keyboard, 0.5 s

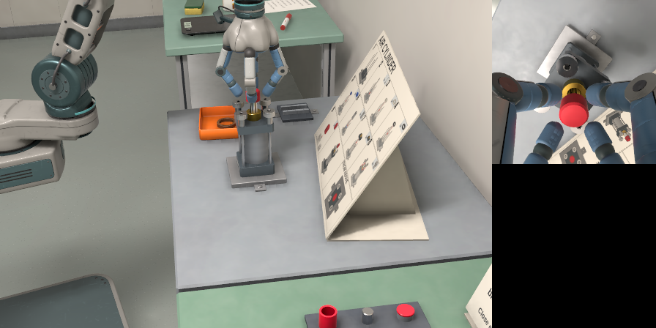R -8 566 1272, 0 100 0, 100 0 -6, 40, tips 0 -30 156, 30 0 156, 0 29 156, -29 0 156. Base. Camera 767, -2 51 86, 100 4 0

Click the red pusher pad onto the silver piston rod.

> a45 r55 w1 z20 thumb 0 -9 0 index 8 0 0 middle 0 8 0 ring -10 0 0
